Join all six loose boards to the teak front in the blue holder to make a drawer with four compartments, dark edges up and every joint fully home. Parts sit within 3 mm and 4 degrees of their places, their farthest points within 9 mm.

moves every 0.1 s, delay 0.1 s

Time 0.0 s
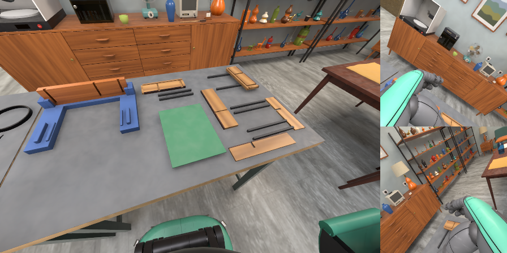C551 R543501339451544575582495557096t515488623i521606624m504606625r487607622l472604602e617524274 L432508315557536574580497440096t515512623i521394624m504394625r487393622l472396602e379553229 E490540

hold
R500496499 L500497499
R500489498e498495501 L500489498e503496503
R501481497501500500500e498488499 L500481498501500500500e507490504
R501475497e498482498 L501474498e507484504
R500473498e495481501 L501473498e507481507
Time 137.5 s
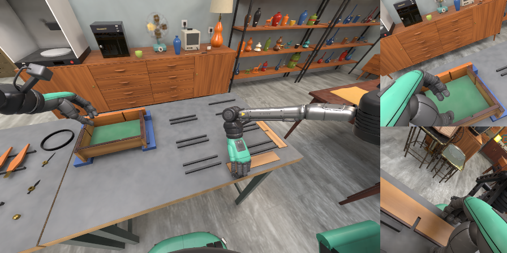C545 R551623319500600500529500404057t515511624i521583625m504584625r488584622l473586609e599538297 L418574333536593512531500405025t515474624i524433625m506433625r490460566l479461560e376551228 E490540

hold
hold
R500499500t500503500i500497500m500497500r500497500l500498500
Rt500505500i500495500m500495500r500495500l500496500
R500498500t500505500
Rt500505500i500495500m500495500r500495500l500496500
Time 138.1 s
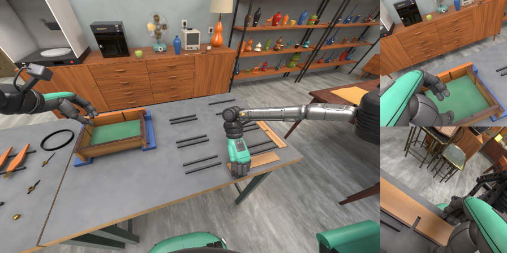C545 R551622319500600501529501404051t515514624i521579625m504580625r488581622l473583610e599538297 L418574333536593512531500405025t515474624i524433625m506433625r490460566l479461560e376551228 E490540

Rt500504500i500495500m500495500r500495500l500496500
Rt500504500i500495500m500495500r500495500
R500499500t500504500i500495500m500495500r500495500l500496500
Rt500499500i500501500m500495500r500495500l500496500
Rm500495500r500494500
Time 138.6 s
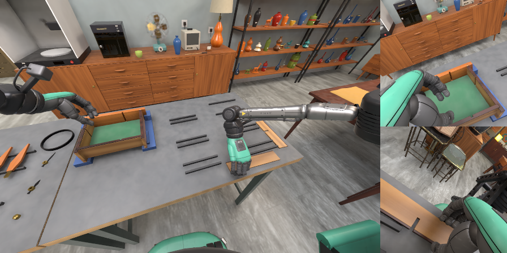C545 R551622319500600501529501404040t515518624i521573625m504574625r488573622l473578609e599538297 L418574333536593512531500405025t515474624i524433625m506433625r490460566l479461560e376551228 E490540

Rm500495500r500494500l500496500
R500499500m500495500r500494500l500496500
Rm500495500r500494500l500496500
Rt500505500i500498500m500499500r499500500l500496500
R500499500t501514498i500493499m500498499l500497500
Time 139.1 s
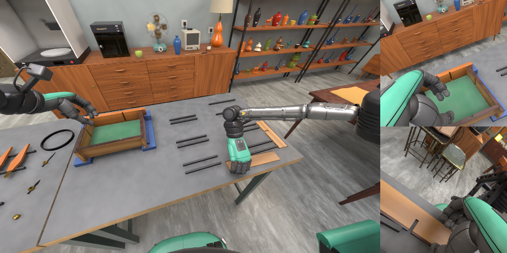C545 R551621319500600501529501404040t515516624i521576625m504567625r488564622l472571609e599538297 L418574333536593512531500405025t515474624i524433625m506433625r490460566l479461560e376551228 E490540

Rt501523495i500488498m500496498r500502500l500497500
R500498500t502524494i500488497m500493497
R500497500i500492498
R500497500t501518495
hold
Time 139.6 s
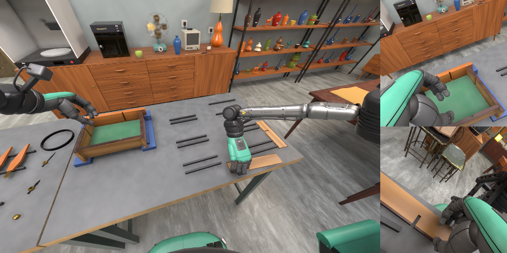C545 R551621319500600501529501404028t516526623i521562623m503576627r488566622l472568610e599537297 L418574333536593512531500405025t515474624i524433625m506433625r490460566l479461560e376551228 E490540

Rm501486496
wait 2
R500492499 L503500499501501499500t500505500i500495500m500494500
R500483499e503491498 L506501499502503499500t500507500i500493500m500493500
R499474500500498501500e504487497 L509501498503504498500
R498468500500496502500 L511502498504505497500m500497500
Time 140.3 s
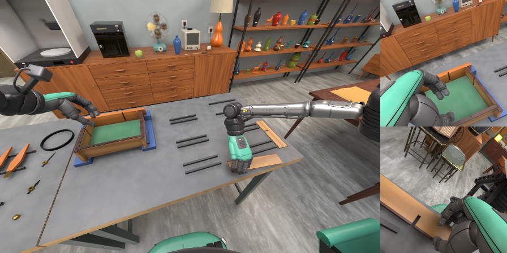C545 R551616319500600501529501404027t516527623i521562623m503576627r488566622l472568610e601534296 L420575333537592513528502404036t515479624i524428625m507427625r490460566l479461560e376551226 E490540

R494470500500491504500 L513502498505505497500
R491476500499486506500 L514503498505506497500
R489481501499484508500 L515503499505507496500
R488484501500484508500 L516503499506507496500
R488486502500484508500 L516502498506507496500
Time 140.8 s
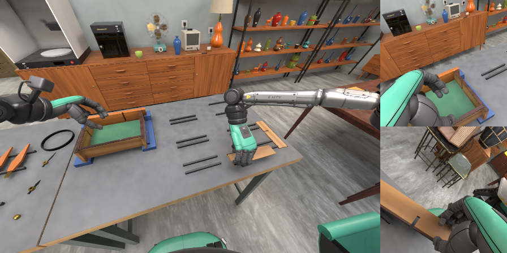C545 R546602319489599499549505413027t516527623i521562623m503576627r488566622l472568610e601530295 L428576332545588516517509402039t515480624i524426625m507426625r490460566l479461560e376551224 E490540

R489486501500484508500 L516502498506507496500
R489486501500484508500 L516503498506507496500
R489488501500484508500 L517504498506508496500
R489491501500484508500 L517503498506508495500
R489492501500483508500 L516503498505507495500
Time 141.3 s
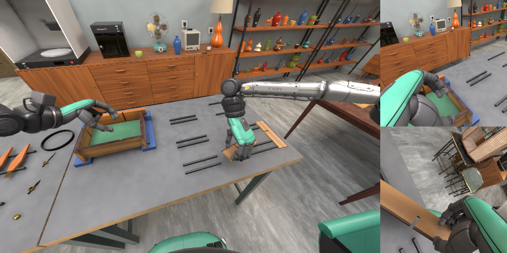C545 R539595319474596494571514431027t516527623i521562623m503576627r488566622l472568610e600529296 L437578331553582518504519402039t515480624i524426625m507426625r490460566l479461560e376553222 E490540

R489493502500483508500 L516503498505507496500
R488494502500484508500e497496502 L516504498506507496500
R488495501500484508500e497496502 L516503499506507496500
R488494501500484508500e497497502 L516503499506507496500
R489494502500484508500 L516504498506507496500
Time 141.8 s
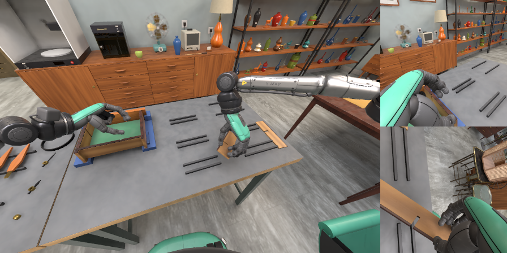C545 R533592320464592484586526456027t516527623i521562623m503576627r488566622l472568610e598527297 L446579331562576519493529405039t515480624i524426625m507426625r490460566l479461560e377558223 E490540

R489494502500484508500 L516503498506507496500
R488494502500484508500 L517503498505507496500
R488494502500484508500 L517503498505507496500
R488494502500484508500 L517504499506507496500
R488495502500484508500 L516504499506507496500
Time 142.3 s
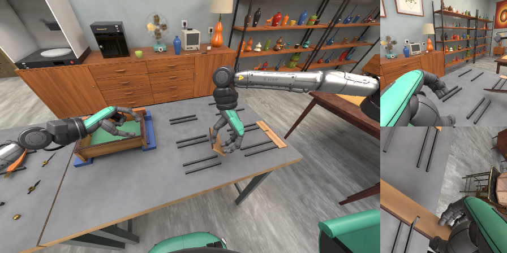C545 R527589320457586472590538480027t516527623i521562623m503576627r488566622l472568610e597527299 L455580329569570518484539409039t515480624i524426625m507426625r490460566l479461560e380564224 E490540

R488495502500484508500 L516503498506507496500
R488494501500484508500 L517503498506508496500
R488495501500484508500 L517503499506508496500
R487496502500484509500 L517503498505507496500
R487498502500484509500 L517504498505507496500
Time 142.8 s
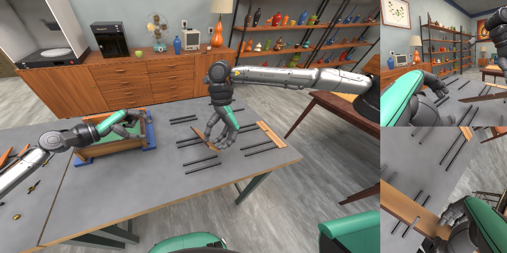C545 R520586321456579458585552507027t516527623i521562623m503576627r488566622l472568610e595528300 L464582329577562515475550417039t515480624i524426625m507426625r490460566l479461560e387576227 E490540

R488500502501484508500 L517504499506507496500e515517506
R488501502501484508500 L516503499505507496500e514515507
R487502501500484508500e493500504 L515503499505507497500
R487503501500484508500 L513503499505506497500
R488502502500485508500 L512502499504505497500
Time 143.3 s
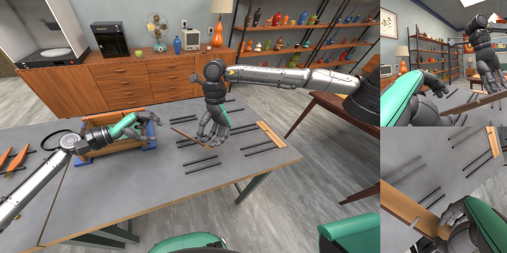C545 R513586321459572445570564531027t516527623i521562623m503576627r488566622l472568610e592529302 L473584328583555510469560426039t515480624i524426625m507426625r490460566l479461560e395585230 E490540

R489503502500486507500 L511502498503504498500
R490502501500488506500 L509501499503504498500
R492501501500491505500 L507501499502503498500
R494501500500493504500 L506501500502502499500
hold
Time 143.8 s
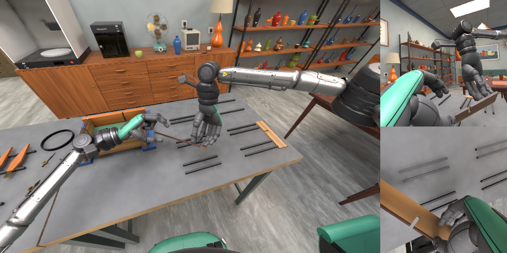C545 R507587322465567435551572547027t516527623i521562623m503576627r488566622l472568610e588531304 L479585327586551507466566433039t515480624i524426625m507426625r490460566l479461560e402590232 E490540

R500499500500499501500
R500499500
hold
hold
hold
R497500505502499501500 L495500505501499500500
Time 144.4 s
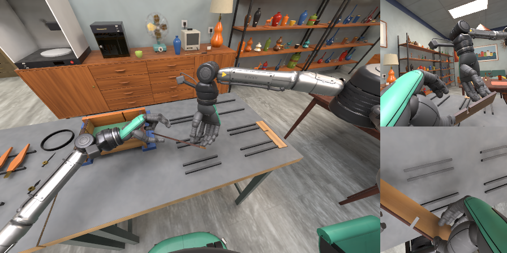C545 R507587321466567434549573548027t516527623i521562623m503576627r488566622l472568610e588531304 L479585327586551507466567434039t515480624i524426625m507426625r490460566l479461560e402590232 E490540

R492500510505498503500 L489501510502497501500
R487501516507498505500 L483501515503495502500
R484502520508497506500 L480501518503495503500
R482502522509496507500 L481501518503495503500
R482502523510497507500 L483502515503495503500
